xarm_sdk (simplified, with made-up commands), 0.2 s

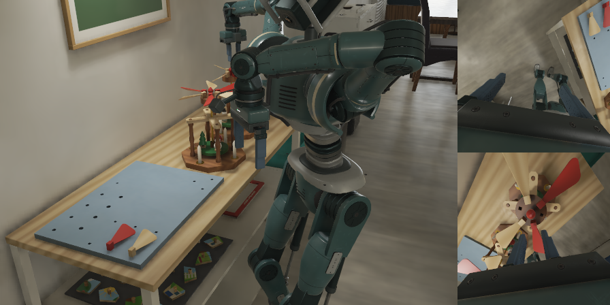R -33 -757 1117, 0 4 -100, -99 -13 0, 31. L 329 256 1158, 0 0 -100, 0 -100 0, 110. Base. Camera 707 1146 1613, -31 -85 -42, -93 36 -3
right.set_servo_cartesian([-32.7, -757.0, 1117.5, -179.8, 2.5, -82.5])
right.set_gripper_position(238)
left.set_servo_cartesian([328.6, 256.2, 1158.1, 180.0, 0.0, 0.0])
left.set_gripper_position(850)
base.move(0.0, 0.0, 0.0)

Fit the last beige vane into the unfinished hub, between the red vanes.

right.set_servo_cartesian([-32.1, -757.7, 1121.9, -179.8, 2.6, -82.6])
left.set_servo_cartesian([328.6, 256.1, 1158.1, 180.0, 0.0, 0.0])
base.move(0.1, 0.1, 0.0)
